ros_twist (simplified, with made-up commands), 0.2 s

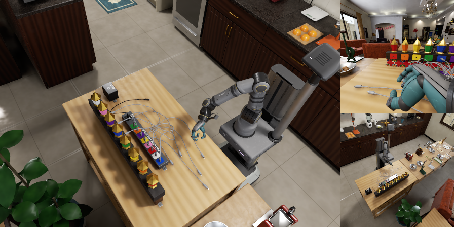R 411 -49 134, 22 69 -69, 97 -22 9, 14, tips 14 21 90, 15 58 92, 5 37 63. Base. Camera 1067 463 1444, -38 -46 -80, -82 58 5

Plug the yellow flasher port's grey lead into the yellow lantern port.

twist: {linear: {x: -0.041, y: 0.020, z: -0.147}, angular: {x: -0.02, y: 0.39, z: 0.15}}
gripper: {position: 0.014}
thumb: {thumb_x: 0.000, thumb_y: 0.000, thumb_z: 0.000}
index: {index_x: 0.000, index_y: 0.000, index_z: 0.000}
middle: {middle_x: 0.000, middle_y: 0.000, middle_z: 0.000}
cmd_vel: {linear: {x: 0.000, y: 0.000}, angular: {z: 0.00}}
